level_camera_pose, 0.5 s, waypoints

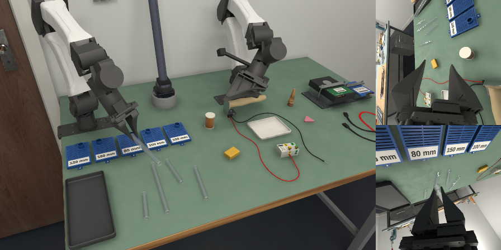R -150 528 641, 52 80 -30, 75 -27 60, 13. L 135 480 794, -47 61 -63, 0 72 70, 57. Camera 618, 1 60 80, 100 -2 0
R463632410552580470575473560013 L534620449453561437500572570057

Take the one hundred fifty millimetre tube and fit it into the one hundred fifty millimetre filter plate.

R468626438572569493551454572003 L506616449432560457538578550046
